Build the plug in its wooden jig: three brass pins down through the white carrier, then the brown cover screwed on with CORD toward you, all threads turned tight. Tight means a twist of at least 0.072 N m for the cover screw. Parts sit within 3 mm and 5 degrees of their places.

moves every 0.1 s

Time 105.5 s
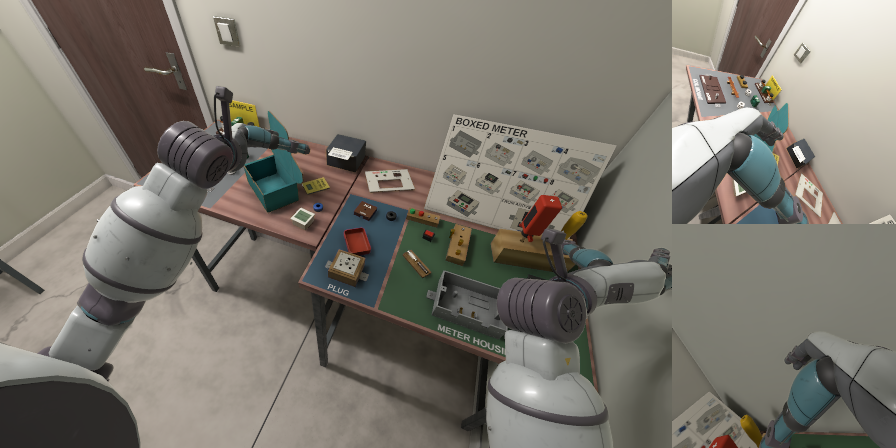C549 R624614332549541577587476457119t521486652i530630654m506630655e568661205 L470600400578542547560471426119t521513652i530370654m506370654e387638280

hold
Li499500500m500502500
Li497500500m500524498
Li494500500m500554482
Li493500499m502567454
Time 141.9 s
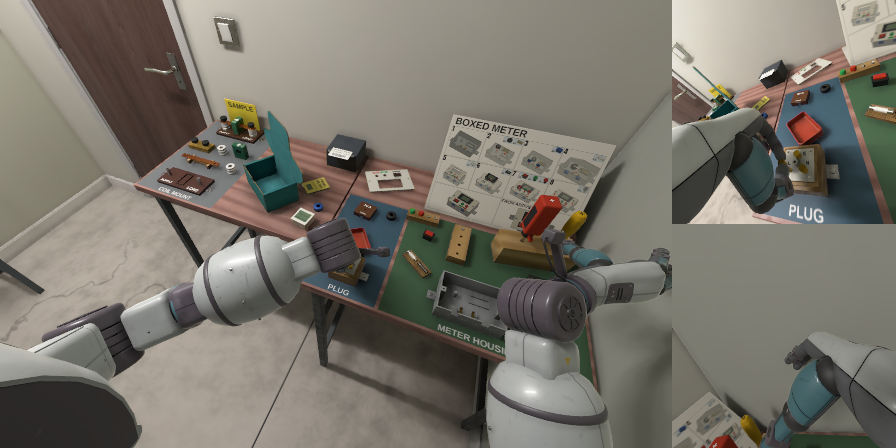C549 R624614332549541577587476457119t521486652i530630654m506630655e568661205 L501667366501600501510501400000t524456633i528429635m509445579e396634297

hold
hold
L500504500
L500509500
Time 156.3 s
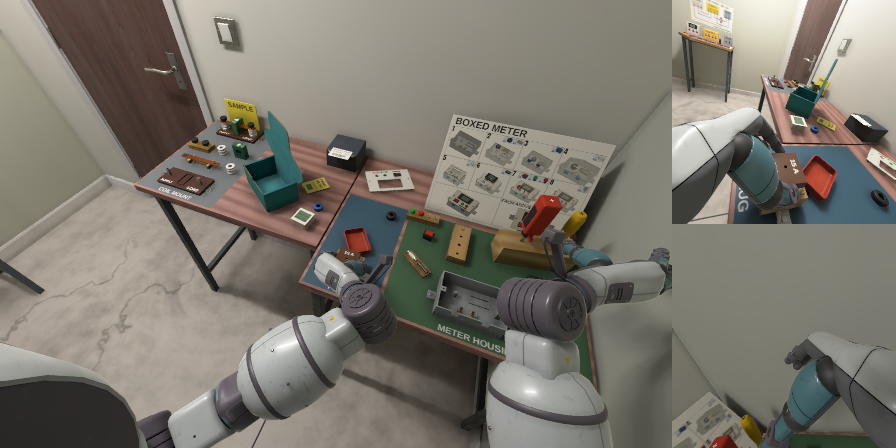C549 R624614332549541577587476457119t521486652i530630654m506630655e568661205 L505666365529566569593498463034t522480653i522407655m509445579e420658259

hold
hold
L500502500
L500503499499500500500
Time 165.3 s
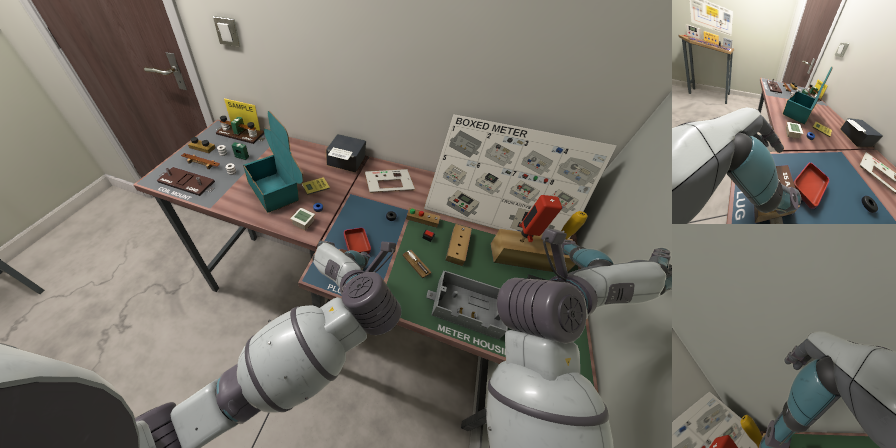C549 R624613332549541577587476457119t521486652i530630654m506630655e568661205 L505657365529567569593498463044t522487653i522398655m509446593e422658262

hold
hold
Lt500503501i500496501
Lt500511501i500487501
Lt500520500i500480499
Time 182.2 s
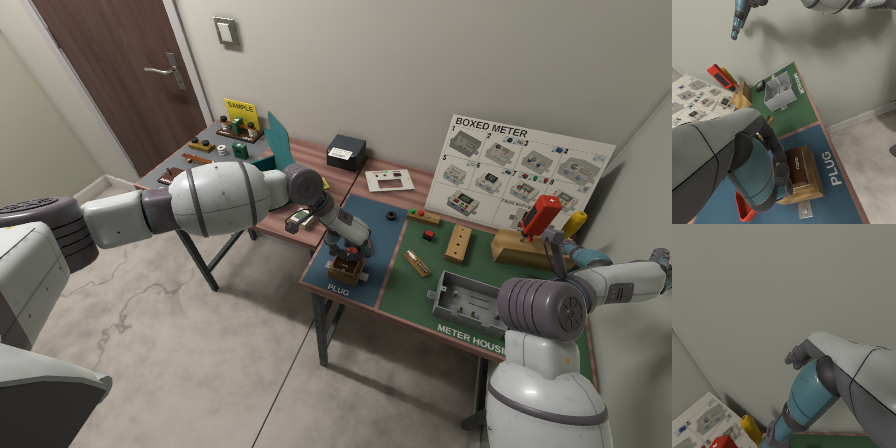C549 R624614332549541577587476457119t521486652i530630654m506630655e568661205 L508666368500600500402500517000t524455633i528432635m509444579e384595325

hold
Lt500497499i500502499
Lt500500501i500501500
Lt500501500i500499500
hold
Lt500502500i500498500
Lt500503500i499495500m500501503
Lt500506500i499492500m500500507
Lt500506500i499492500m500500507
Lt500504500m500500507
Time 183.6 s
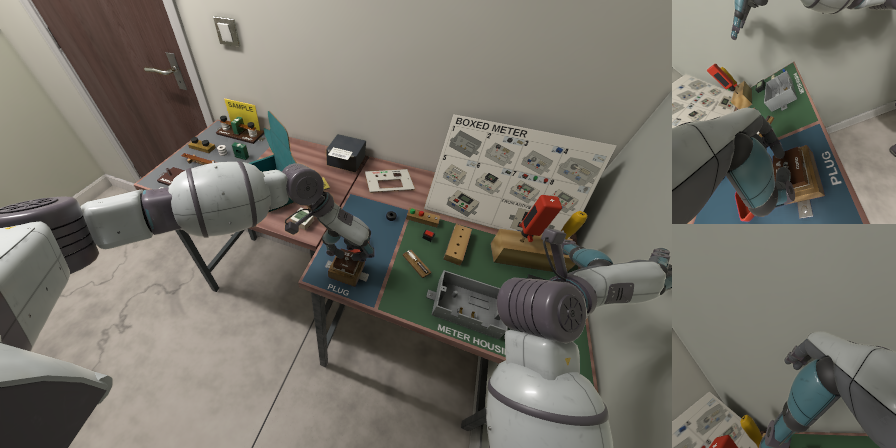C549 R624614332549541577587476457119t521486652i530630654m506630655e568661205 L508666368500600500402500517008t524462633i526422635m509446592e384595325

hold
Lm500500501
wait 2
R500502506500499502500t500503501i500497501m500497500e515498503 L500492500
R501505514500497504500t500506501i500493501m500493500e527495507 L499483500
R502509524499495506500t500510501i500490501m500490500e524496514 L496474501501499499500
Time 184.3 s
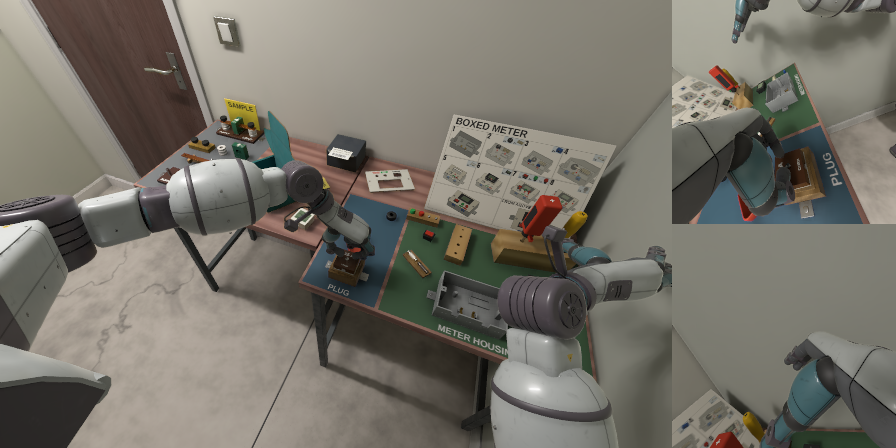C549 R624614334547542578588478459117t521489653i530626655m506627654e574660206 L508663368500600500402500517008t524462633i526422635m509446593e383593326

R503514532498493508500t500511501i500490500m500489500e513498520 L490471500503497499500
R502515538498491510500t500511500i500491500m500489500e508499525 L475474500507494498500
R501515541499490511500t500510500i500490500m500489500e508498527 L461479502510491497500
R501514539499491510500t500510500i500490500m500489500e508497526 L454486501512489496500
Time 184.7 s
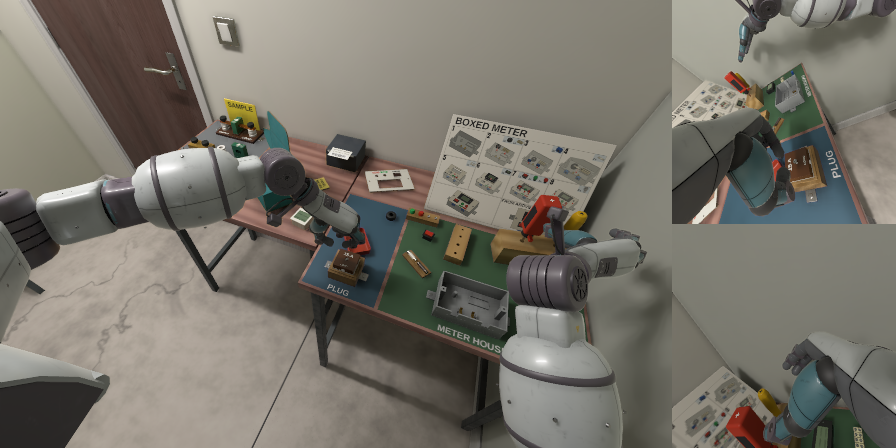C549 R625621349532549581595489470090t522503653i530613655m506613654e578659216 L498652368502600510400501509008t524462633i526422635m509446593e371586319

R501513535499492509500t500510500i500490500m500489500e508497524 L454488501513488496500
R502510527499494508500t500511500i500490500m500489500e507497519 L455488501513488496500
R502508519499495506500t500509500i500496500m500495500 L455489501513488497500
R501503510t500502500i500496500m500495500 L457490501512489497500
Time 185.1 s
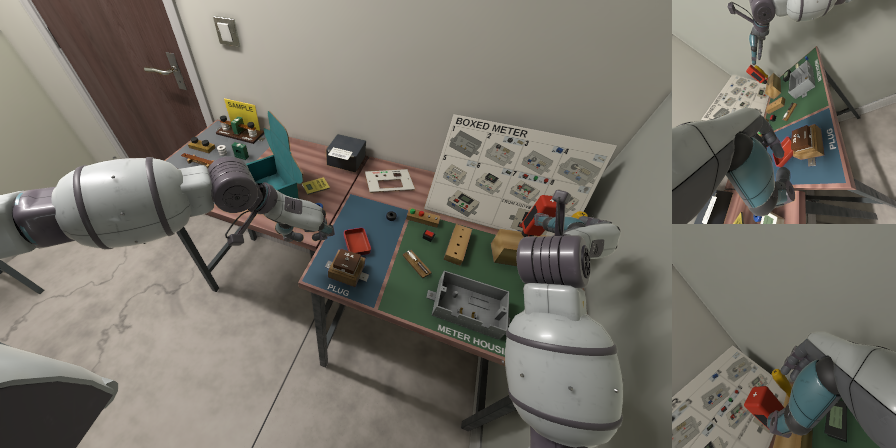C549 R625626361518553583598499479065t522515653i530601655m506601655e581658224 L479647370504596528400506493008t524462633i526422635m509446593e353577303

R500501503t500502500i500497500m500498500 L461491500511490497500
L470493500509492498500
Rt500510499i500492499m500496499 L480495500507495498500
Rt500501500i500499500m500499500 L490497501
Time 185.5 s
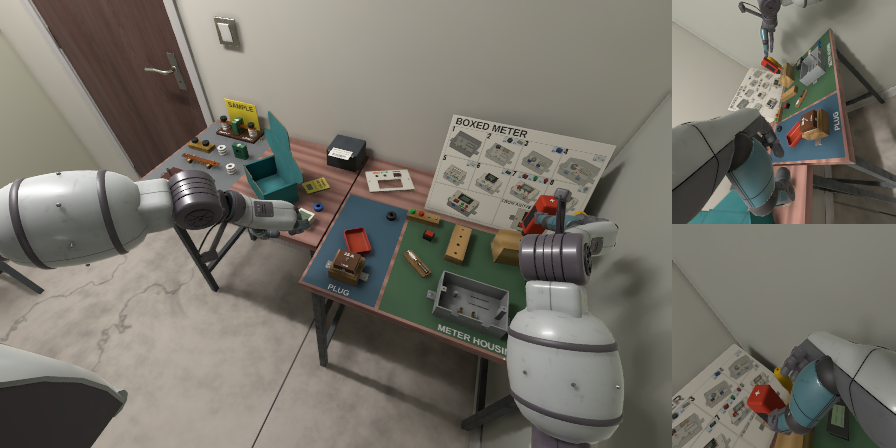C549 R625626362517553583598500480059t522518653i530597655m506598654e581658225 L467644371503591541402511482008t524462633i526422635m509446593e343570292

Ri500501500 L497499501501499500500
hold
Rm500501500
hold
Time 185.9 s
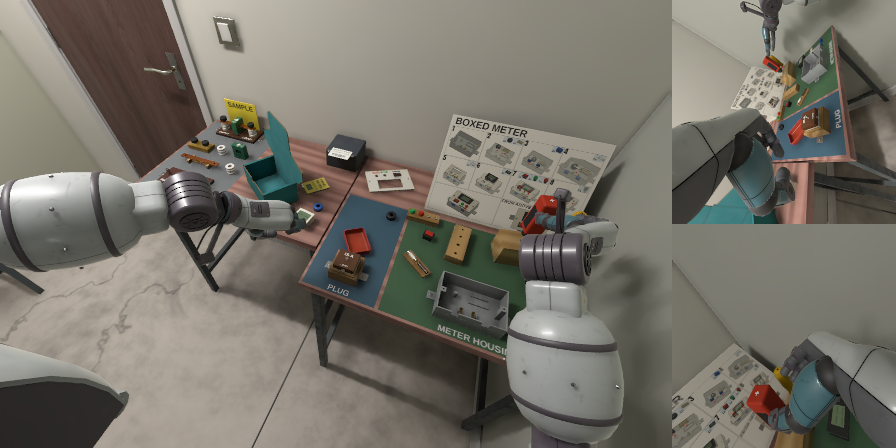C549 R625626362517553583598500479059t521518653i530598655m506598654e581658224 L466644371503591542402512481008t524462633i526422635m509446593e342570291

hold
R501505506500499500500t500501500i500499500m500499500
R503510514500497500500
R504514520
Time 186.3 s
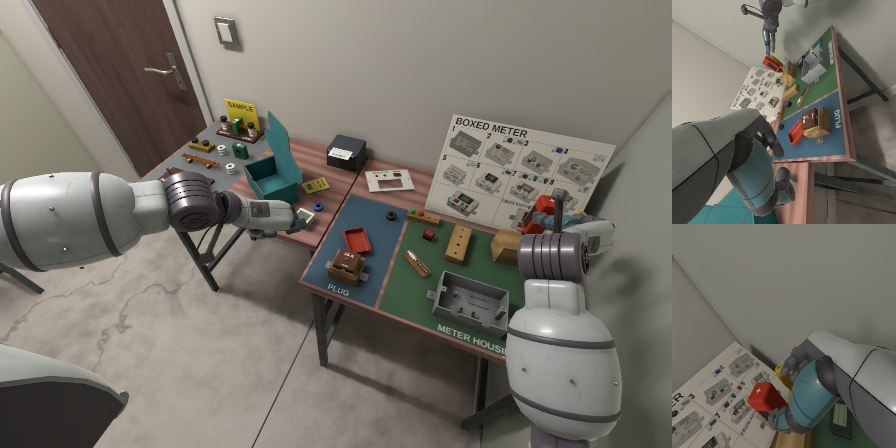C549 R625628365516553583598500481059t521518653i530597655m506597654e581658225 L466644371503591542402512481008t524462633i526422635m509446593e343570291

R504514522500498500500e504497511
R503514522e502497512
R504512520e501498512
R503510515e499499510
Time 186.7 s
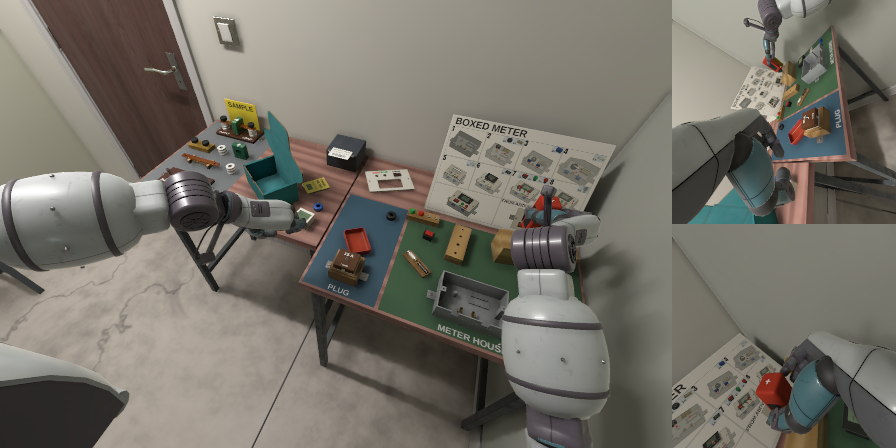C549 R627633374515553584599500483058t521519654i530597655m506597654e582657231 L466644371503591542402512481008t524462633i526422635m509446593e343570291

R502508510e500499507
hold
R500500502
hold
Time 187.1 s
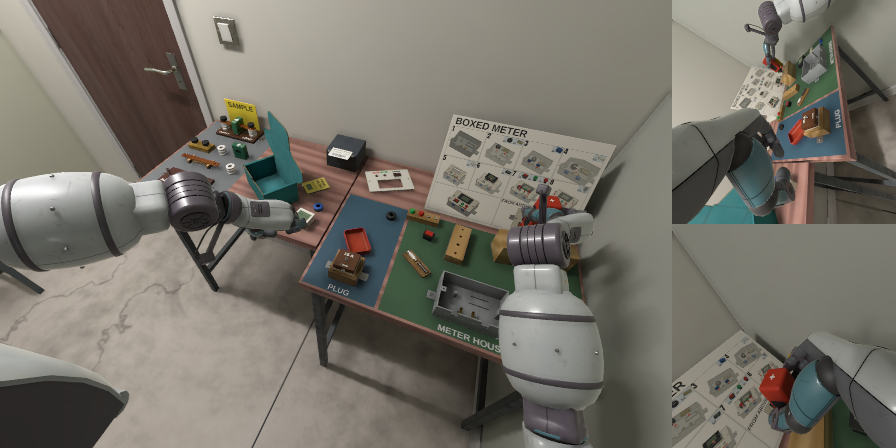C549 R627636377515553583599500483058t521519654i530597655m506597654e582657232 L466644371503591542402512481008t524462633i526422635m509446593e343570291

hold
Rt500502500i500498500m500498500
Rt500505500i500495500m500495500
Rt500509500i500491500m500492500
Rt500511500i500489500m500490500
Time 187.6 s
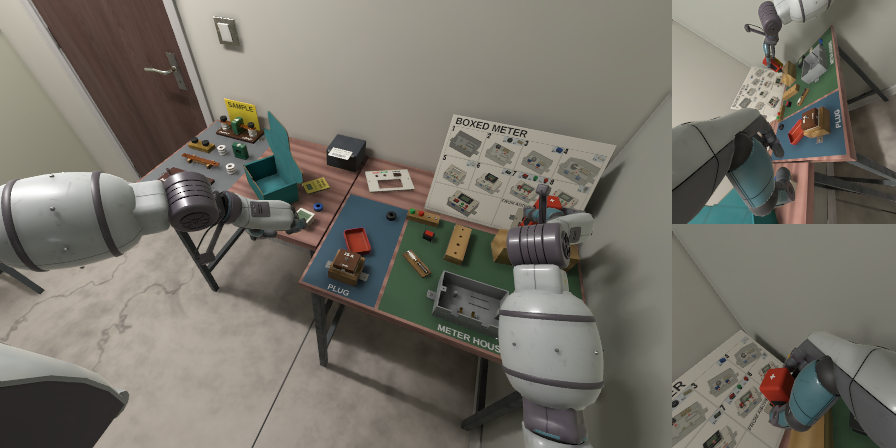C549 R627635377515553584599500483046t522525654i530590655m506591654e582657232 L466644371503591542402512481008t524462633i526422635m509446593e343570291

Rt500507500i500497500m500494500
Rt500508498i500494499m500497499
Rt501520495i500487497m500495498
Rt503531490i500478494m500490496
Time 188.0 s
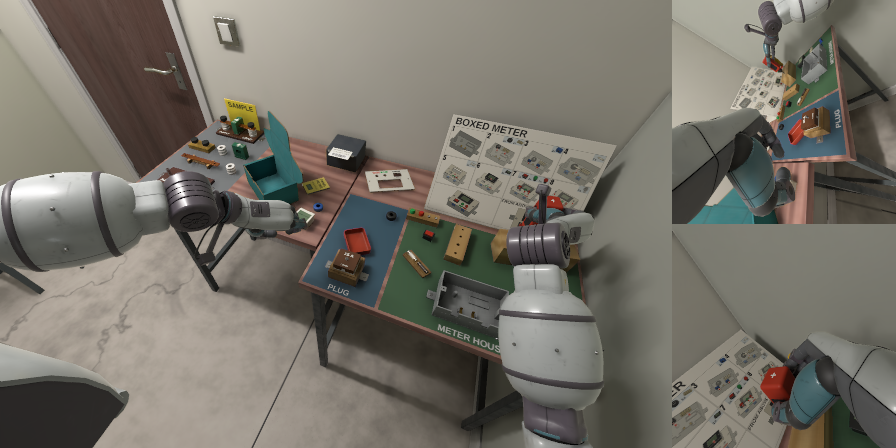C549 R627635377515553584599500483037t521530653i530587655m506587654e582657232 L466644371503591542402512481008t524462633i526422635m509446593e343570291

Rt503532490i500478494
Rt503533490i499476493m500487497
Ri499476493
hold
Rt504532490i500478493m501489496
R500499500t503529491i500480494m501490496
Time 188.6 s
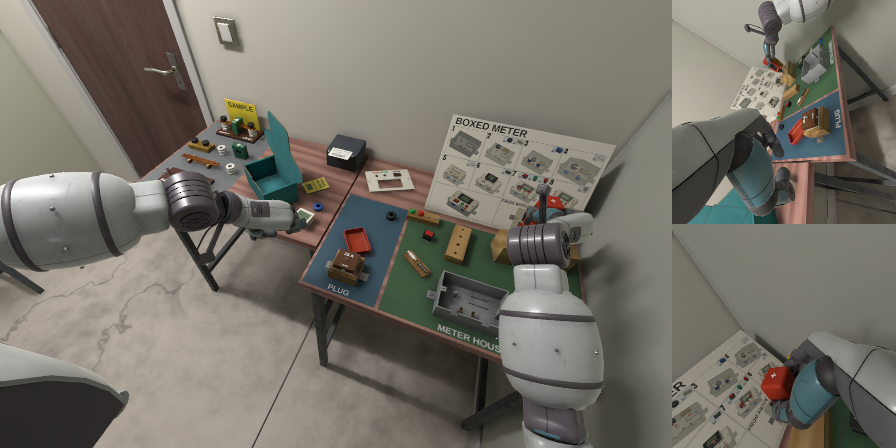C549 R627635377515553583599500483036t521530653i529586655m506586654e582657232 L466644371503591542402512481008t524462633i526422635m509446593e343570291

R500491500t503528492m501490497
R500482500t503527492i500481495
R500472500m500491497
R500469499e507495513
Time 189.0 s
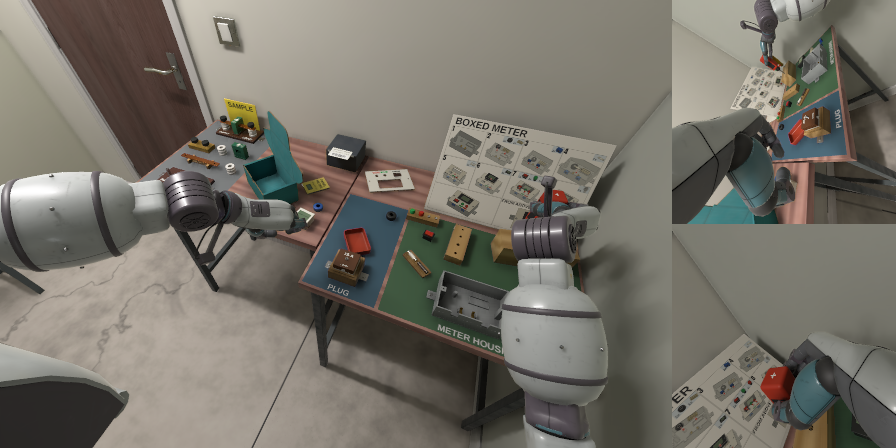C549 R627629377514553584599500483036t521530653i530586655m506586654e582656235 L466644371503591542402512481008t524462633i526422635m509446593e343570291

R500468499e508495514
R498468499e507495515
R489469499e501496515
R477469498500499500500e495497515
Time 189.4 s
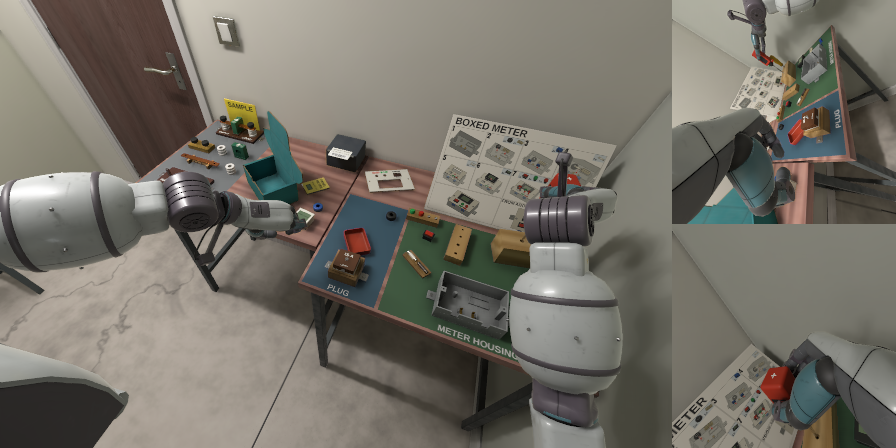C549 R626616376515553583599500483036t521530653i530586655m506587654e584654241 L466644371503591542402512481008t524462633i526422635m509446593e342570291

R461480497500498500500e490500508
R449493496500497500500e494502500
R444498495500497500500e497502498
R444498495500496500500t503526493e494502500
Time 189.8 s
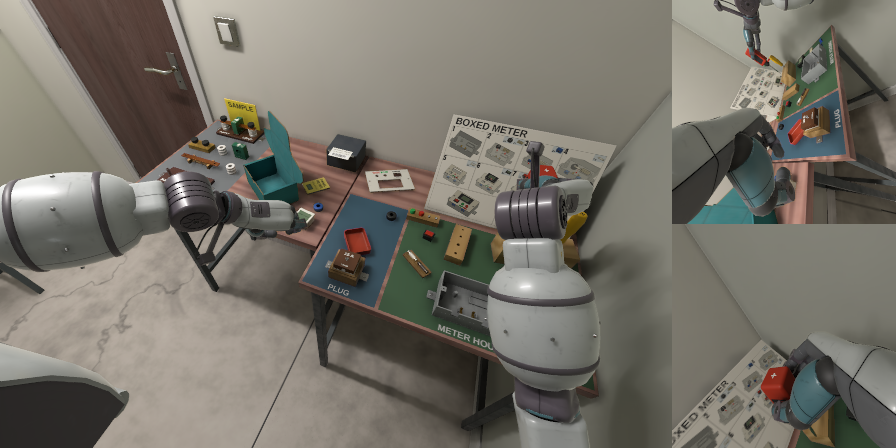C549 R607611375512553584599500486036t521530653i530586655m506587654e582654242 L466644371503591542402512481008t524462633i526422635m509446593e343570291

R444498495500496500500e501499502
R443499495500496501500e497500504
R443498495500497501500e490501506
R442499495500496500500e496498510
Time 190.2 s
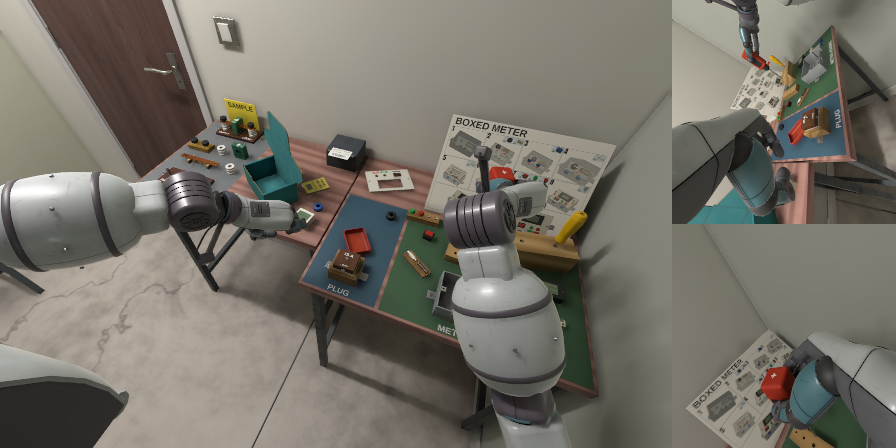C549 R584611373508553585600500490036t521530653i530586655m506587654e579655244 L466644371503591542402512481008t524462633i526422635m509446593e342570291

R442498495500496500500e495498512
R444500495499496500500e484501511
R443499496e472503510
R443498495500497500500e470502509
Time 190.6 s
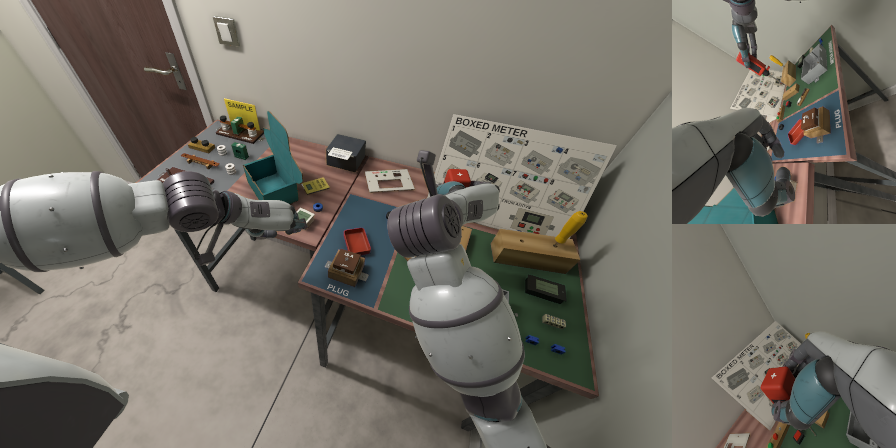C549 R560610371505553585600500495036t521530653i530586655m506586654e573655248 L466643371503591542402512481008t524462633i526422635m509446593e342570291

R443498495500496500500e469503508
R443499495500496501500e469503508
R443498495500496501500e468501509
R444498495500497500500e468500509
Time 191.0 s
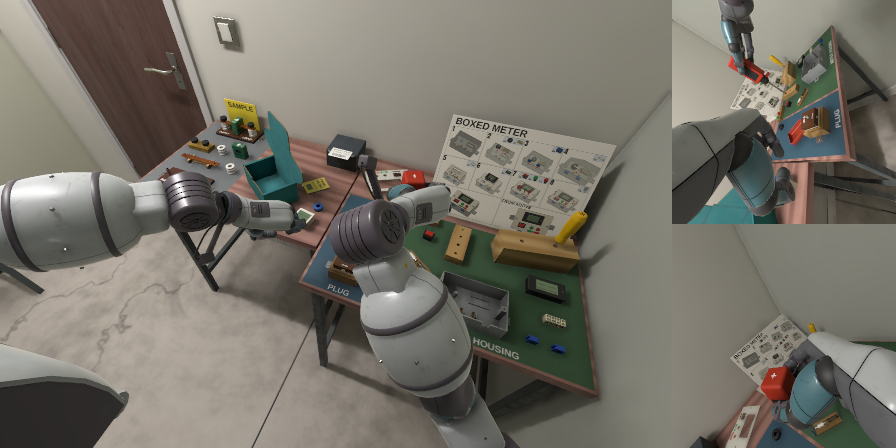C549 R537610368501553585600500499036t521530653i530586655m506586654e560656252 L466644371503591542402512481008t524462633i526422635m509446593e343570291

R444499495499497500500e467499507
R445500495499496500500e470498508
R450504495e487495513
R459512495500497501500e497496511
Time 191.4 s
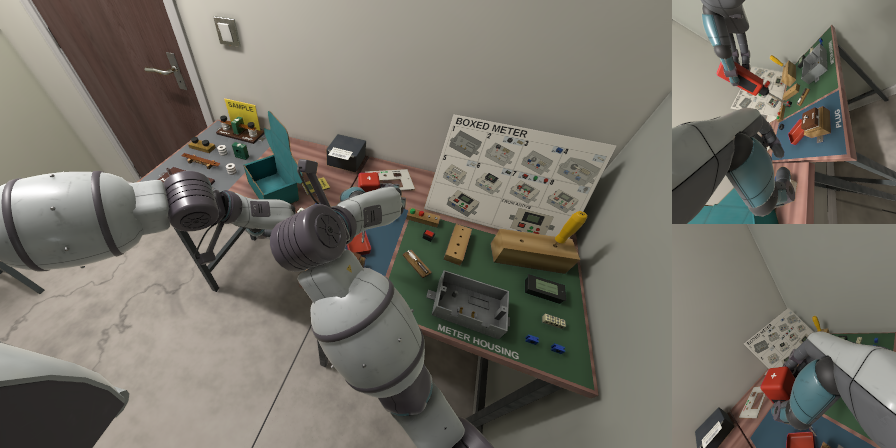C549 R514611367497553585600500503036t521530653i530586655m506586654e550655256 L466644371503591542402512481008t524462633i526422635m509446593e343570291

R477515498
R492518499e495505487
R500513499e495506486
R501504499t504526493i499482495
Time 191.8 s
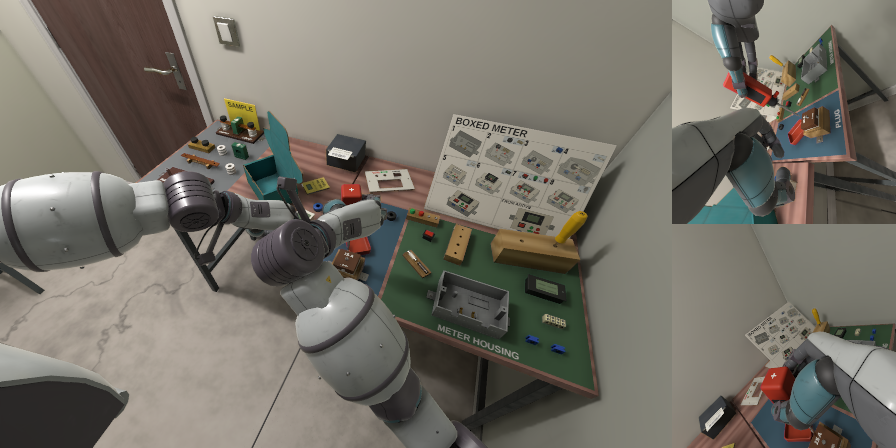C549 R508617366496553585600500505036t521530653i530586655m506586654e548656253 L466644371503591542402512481008t524462633i526422635m509446593e343570291

hold
hold
R500500500
hold
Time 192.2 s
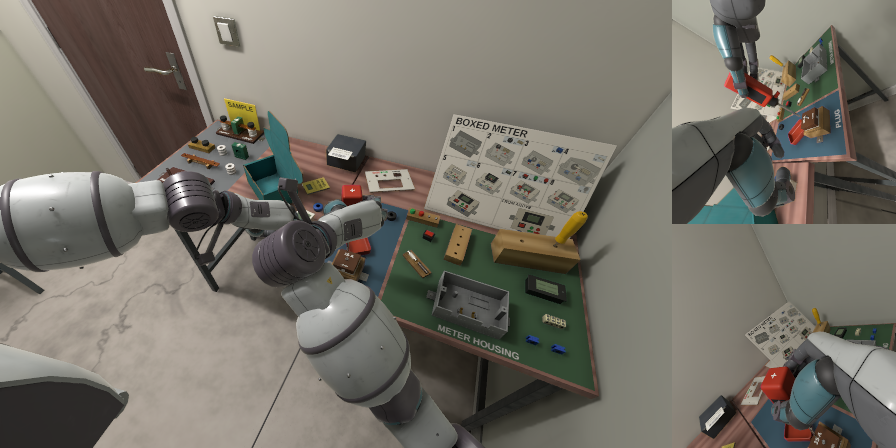C549 R508617366495553585600501505036t521530653i529586655m506586654e548656253 L466644371503591542402512481008t524462633i526422635m509446593e343570291

hold
hold
R499502497
R499504494
R499506493
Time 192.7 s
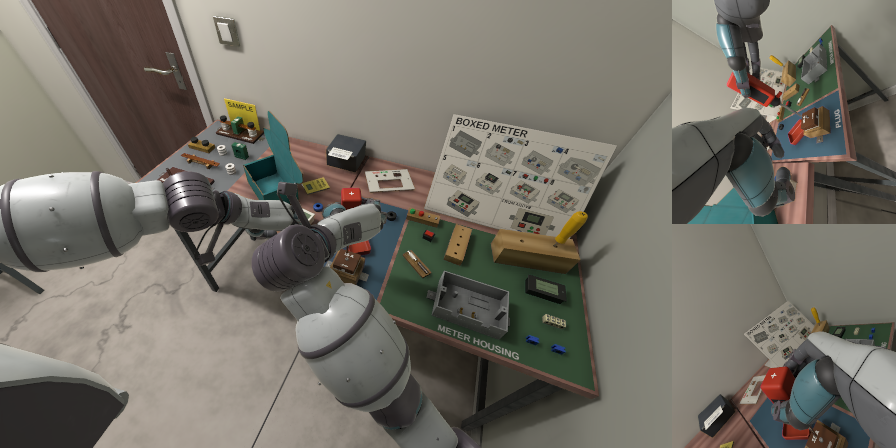C549 R508618364495553585600501505036t521530653i529586655m506586654e548656251 L466644371503591542402512481008t524462633i526422635m509446593e343570291

R499505493500500499500
hold
R500501498
hold
hold
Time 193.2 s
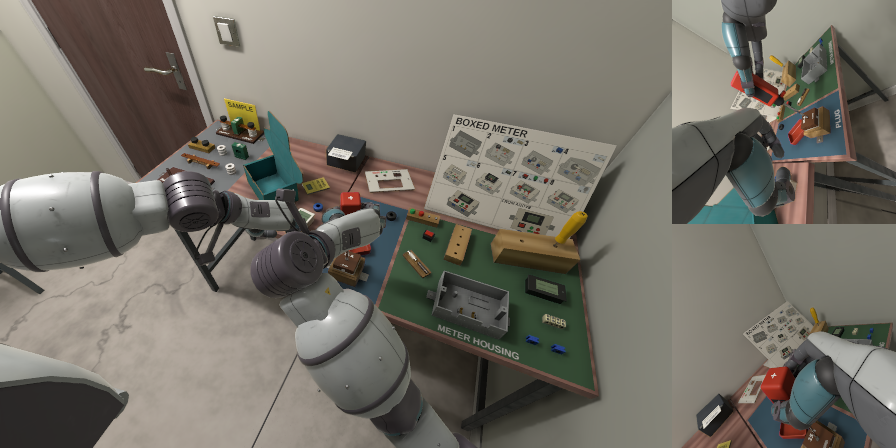C549 R507620363496553585600500505036t521530653i529586655m506586654e549657250 L466644371503591542402512481008t524462633i526422635m509446593e343570291

R500500500
R500501499
hold
hold
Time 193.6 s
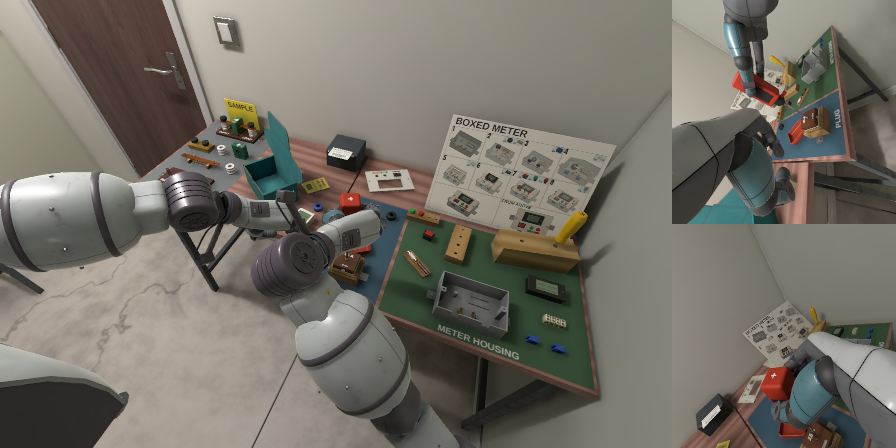C549 R507620363496553585600500505036t521530653i529586655m506586654e549657249 L466644371503591542402512481008t524462633i526422635m509446593e343570291

R500499500
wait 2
R500501500
R500502500
hold
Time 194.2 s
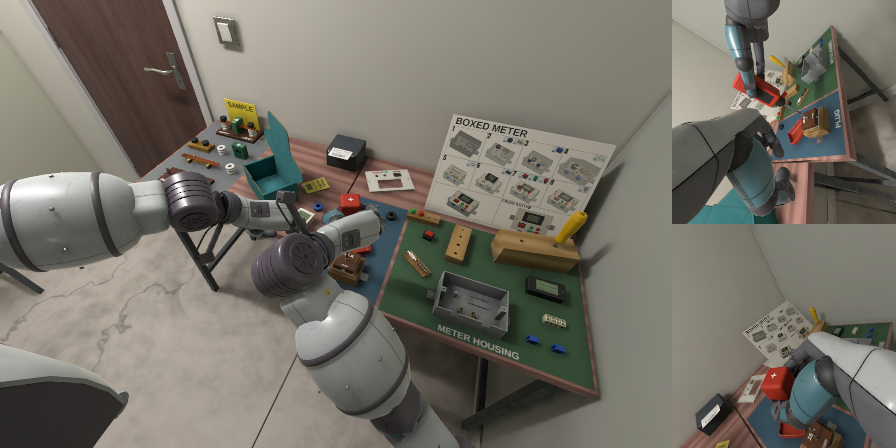C549 R507621363496553585600500505036t521530653i529586655m506586654e549657249 L466644371503591542402512481008t524462633i526422635m509446593e343570291

R500500500
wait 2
R500501499
R500502499
R500503500
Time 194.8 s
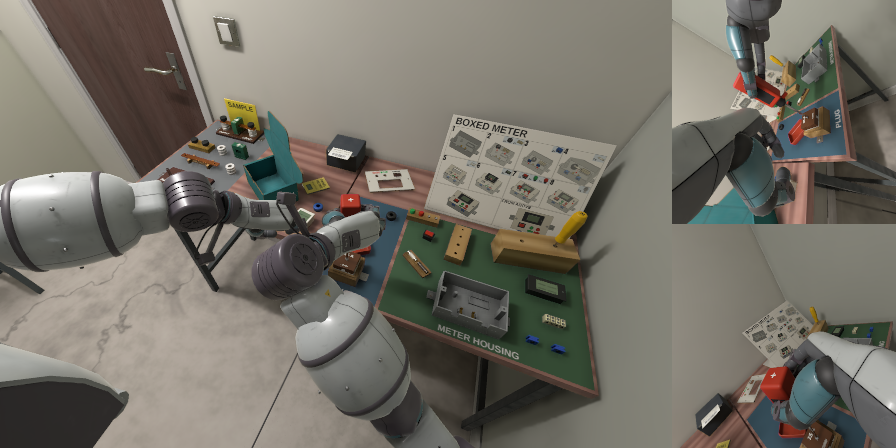C549 R507621363496553585600500505036t522530653i529586655m506586654e549657249 L466644371503591542402512481008t524462633i526422635m509446593e343570291

R500504500
Rt503527493i500481495m501490497
hold
Rt502528492
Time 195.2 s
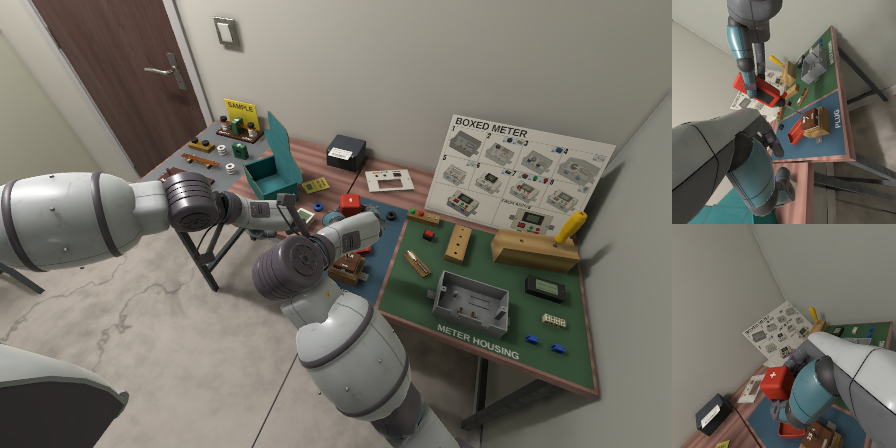C549 R508621363496553585600500505036t523530653i530586655m506586654e549657249 L466644371503591542402512481008t524462633i526422635m509446593e343570291

hold
R500503501
hold
hold
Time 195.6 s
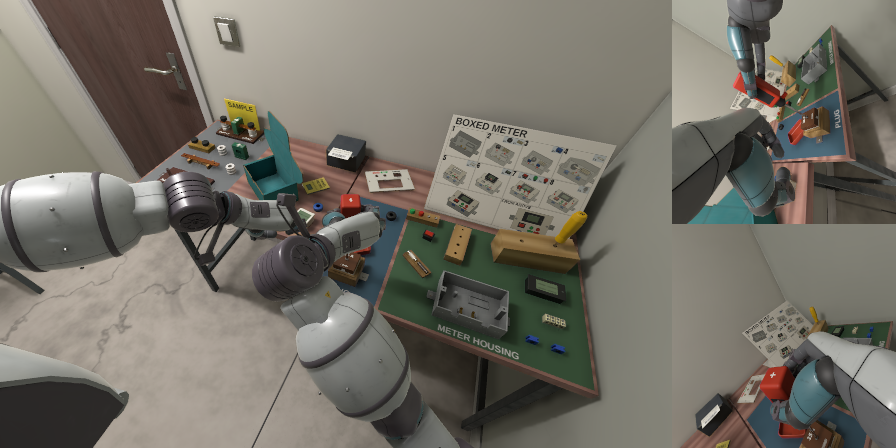C549 R508621363496553585600500505036t523530653i530586655m507586654e549657249 L466644371503591542402512481008t524462633i526422635m509446593e343570291

hold
hold
hold
R500503501
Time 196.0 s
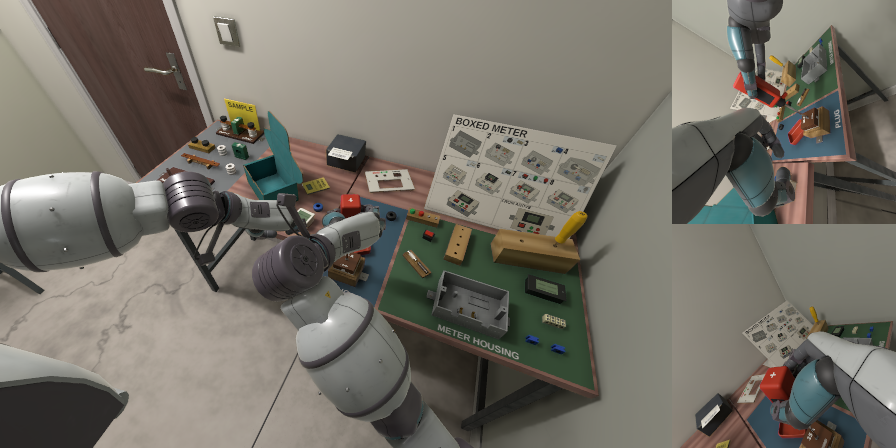C549 R508621363496553585600500505036t523530653i530586655m507586654e549657248 L466644371503591542402512481008t524462633i526422635m509446593e343570291

hold
hold
hold
hold
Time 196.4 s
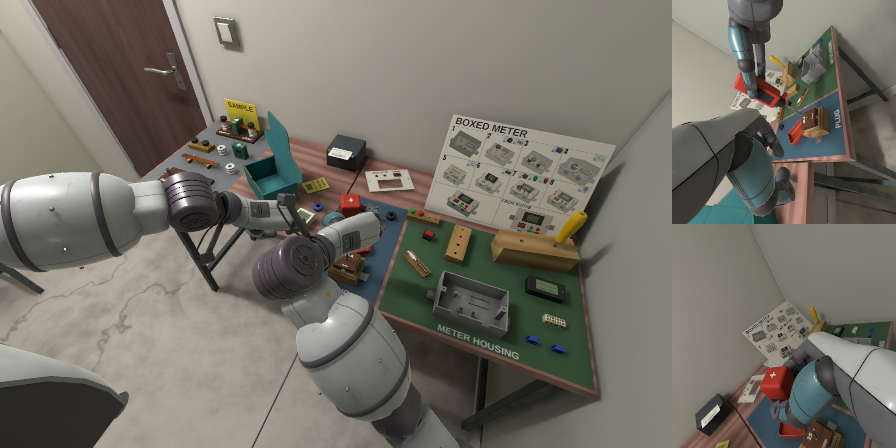C549 R508622363496553585600500505036t523530653i530586655m507586654e549657248 L466644371503591542402512481008t524462633i526422635m509446593e343570291

R499504501
hold
hold
hold
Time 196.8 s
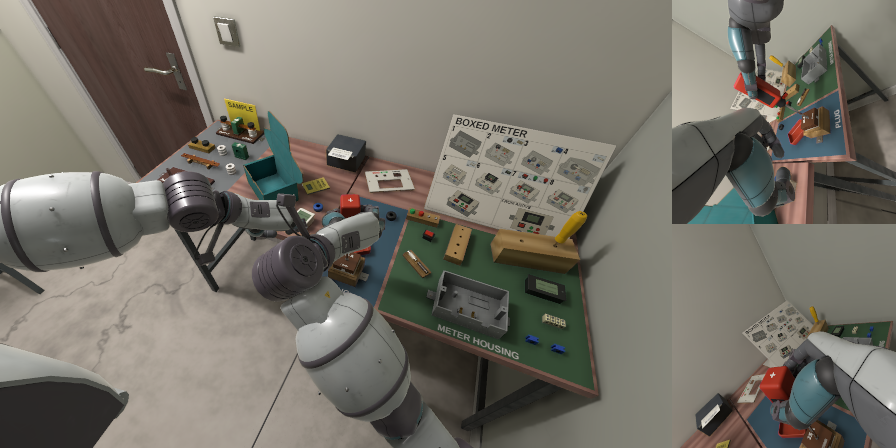C549 R507622363496552585600500505036t523530653i530586655m507586654e549657249 L466644371503591542402512481008t524462633i526422635m509446593e343570291

hold
hold
hold
hold
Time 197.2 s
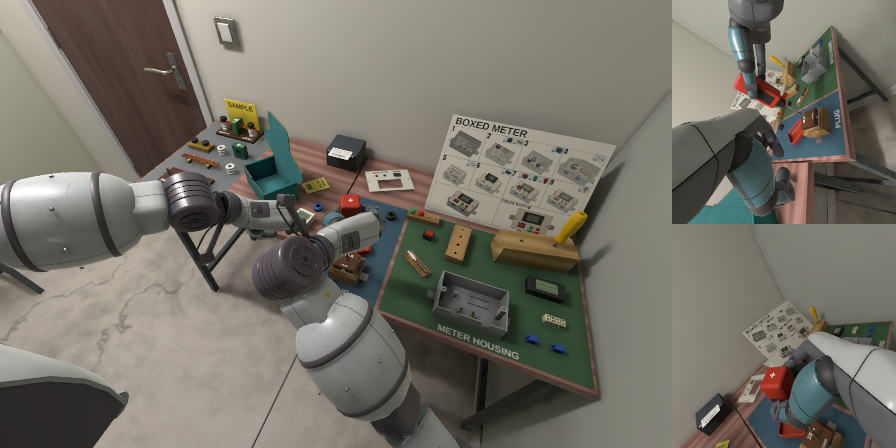C549 R507622363496553585600500505036t523530653i530586655m507586654e549657248 L466644371503591542402512481008t524462633i526422635m509446593e343570291

hold
Rt501528492
hold
R500504500
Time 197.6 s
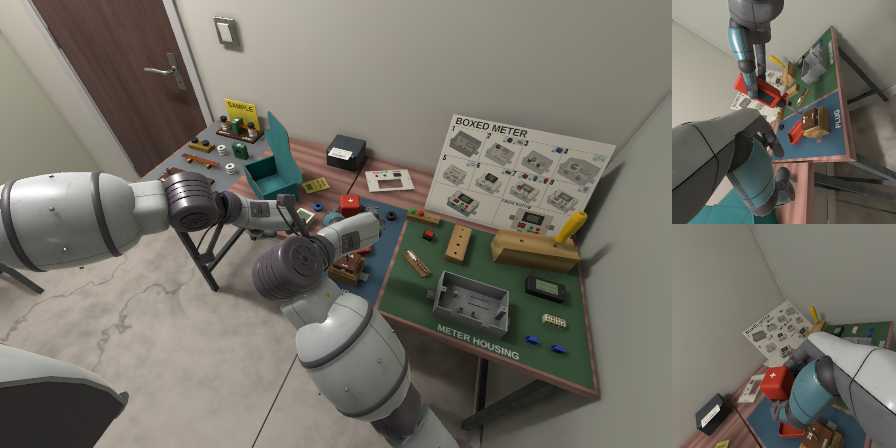C549 R507622363496553585600500505036t522530653i530586655m507586654e549657248 L466644371503591542402512481008t524462633i526422635m509446593e343570291

hold
hold
hold
hold
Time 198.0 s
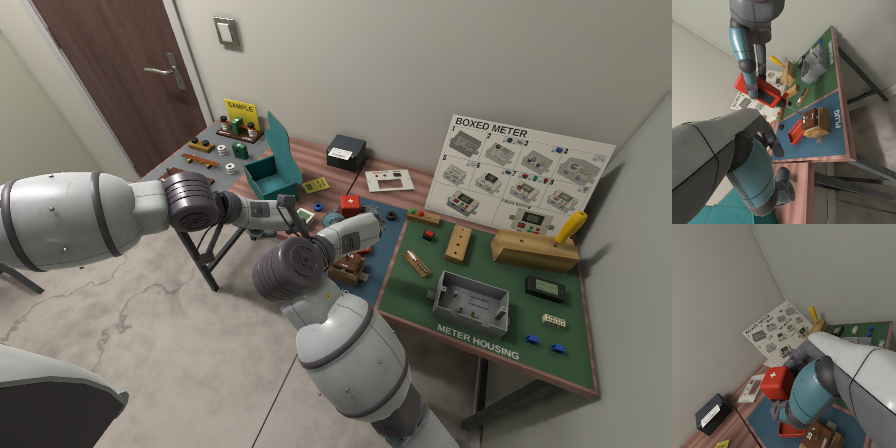C549 R507622363496552585600500505036t523530653i530586655m507586654e549657248 L466644371503591542402512481008t524462633i526422635m509446593e343570291

hold
hold
hold
hold
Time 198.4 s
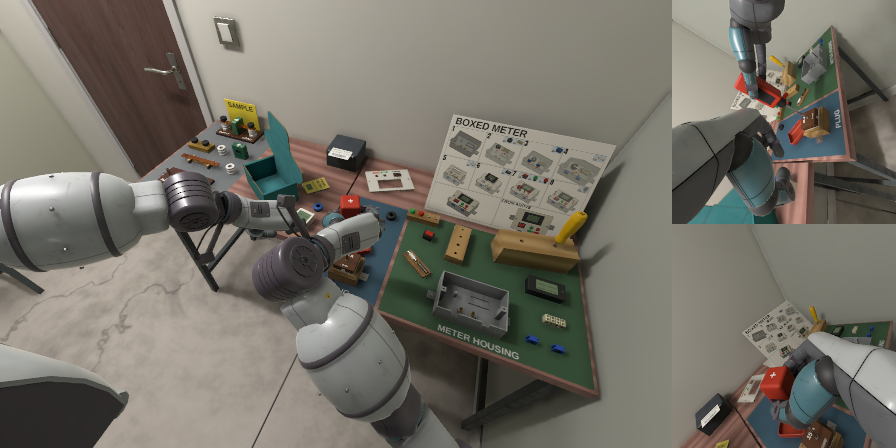C549 R507622363496552585600500505036t522530653i530586655m507586654e549657248 L466644371503591542402512481008t524462633i526422635m509446593e343570291

hold
R500504501
hold
hold
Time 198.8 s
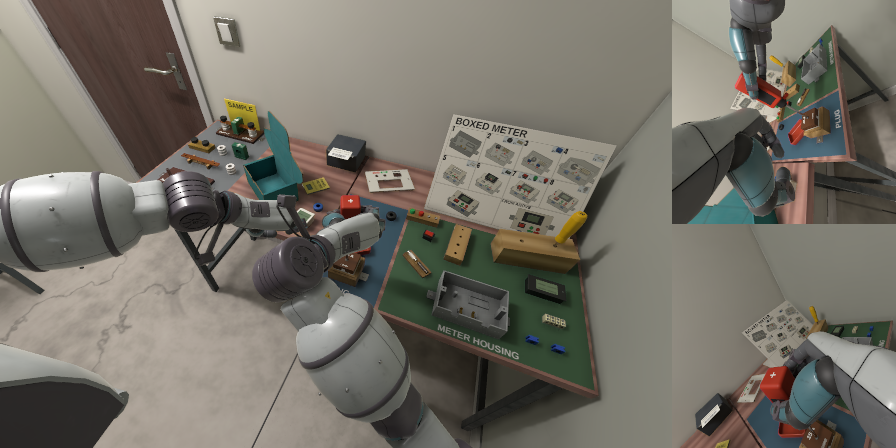C549 R507622363496552585600500505036t523530653i530586655m507586654e549657248 L466644371503591542402512481008t524462633i526422635m509446593e343570291

hold
hold
hold
hold
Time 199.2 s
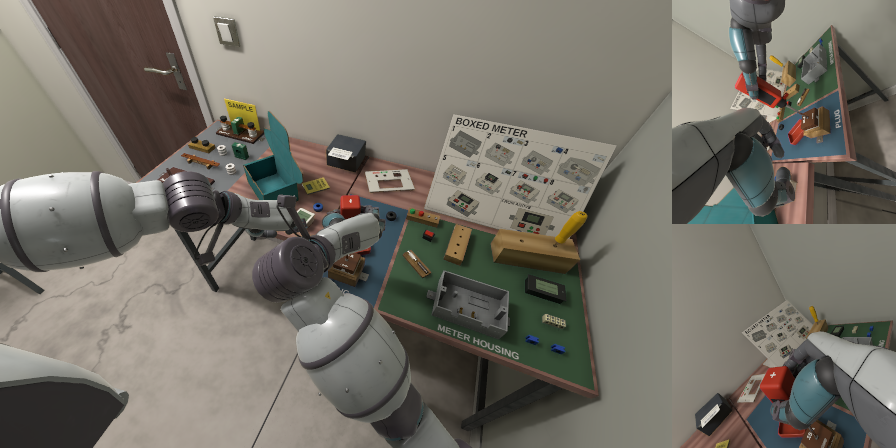C549 R507622363496552585600500505036t522530653i530586655m507586654e549657248 L466644371503591542402512481008t524462633i526422635m509446593e343570291

hold
hold
Rt500528492
hold
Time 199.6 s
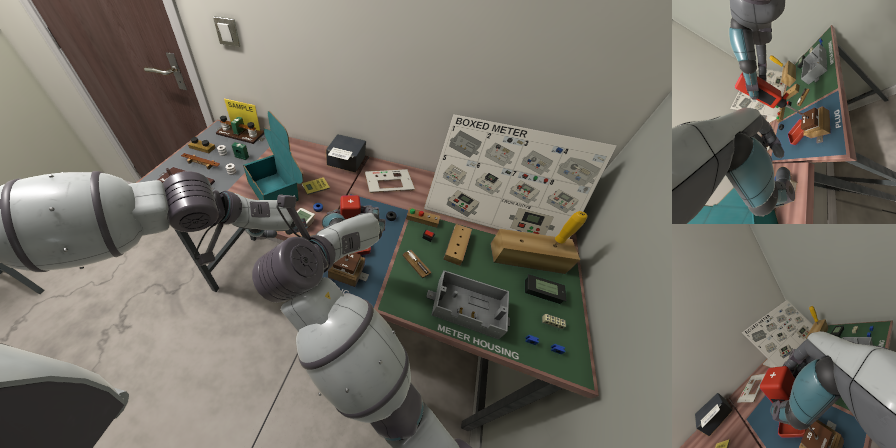C549 R507622363496553585600500505036t522530653i530586655m507586654e549657248 L466644371503591542402512481008t524462633i526422635m509446593e343570291

hold
hold
hold
hold
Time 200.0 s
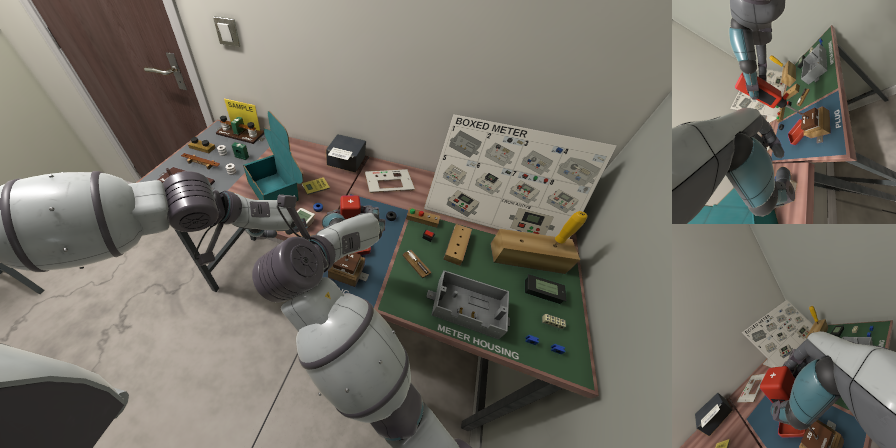C549 R507622363496553585600500505036t522530653i530586655m507586654e549657248 L466644371503591542402512481008t524462633i526422635m509446593e343570291

hold
R500503501
hold
hold
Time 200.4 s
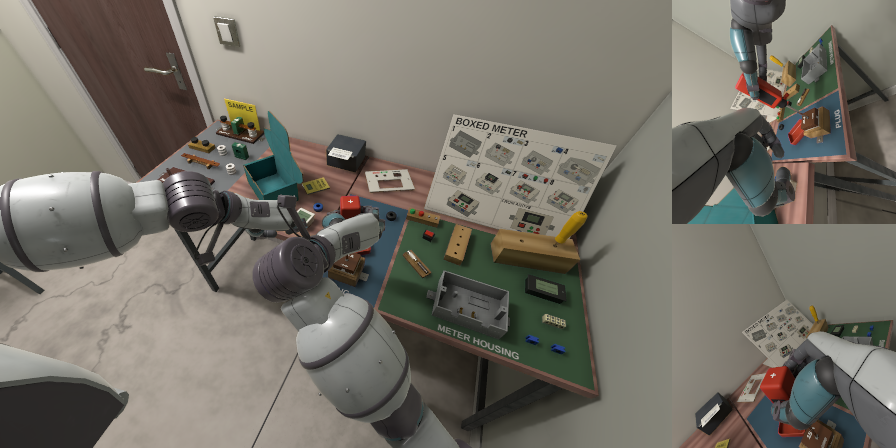C549 R507622363496553585600500505036t522530653i530586655m506586654e549657248 L466643371503591542402512481008t524462633i526422635m509446593e343570291

hold
hold
hold
hold
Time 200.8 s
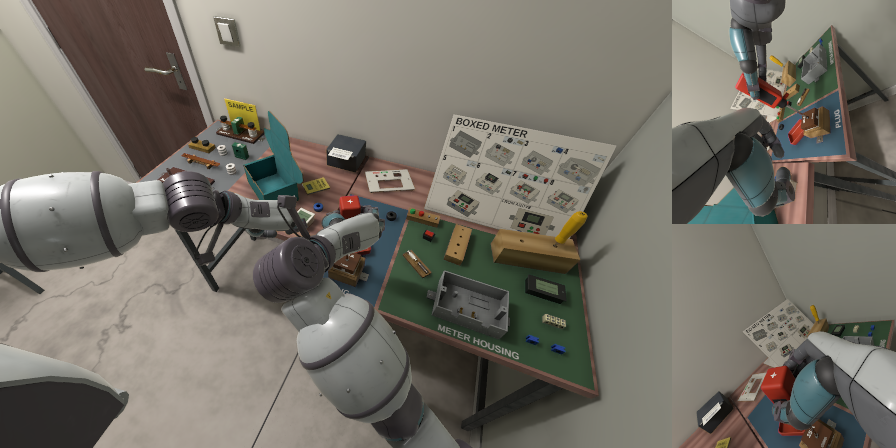C549 R507622363495553585600500506036t520530653i530586655m507587655e549657248 L466644371503591542402512481008t524462633i526422635m509446593e343570291

hold
Rt504527493i499480494m500488495
R502505500t505527493i499478494m500486495
Rt505527492i499478493
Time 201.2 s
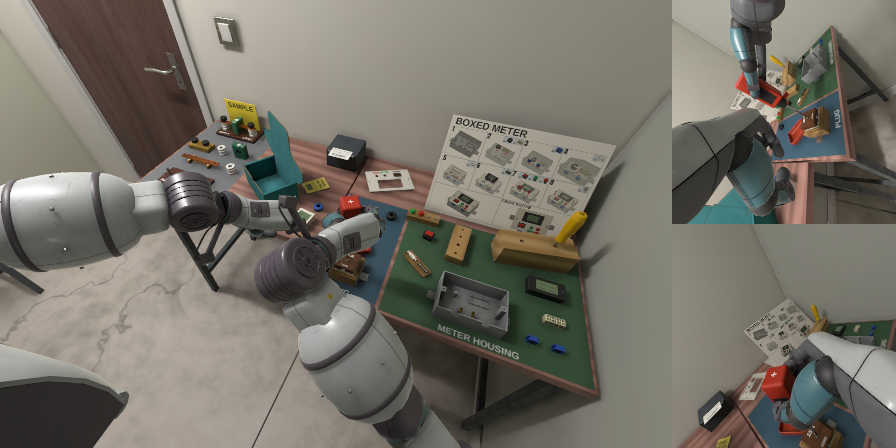C549 R507622363494552585600500507036t520531652i530587655m507588655e550658248 L466644371503591542402512481008t524462633i526422635m509446593e343570291

Rt505528492m499486494
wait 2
R501503501t505530491i499476492m500485494
hold
R501502502
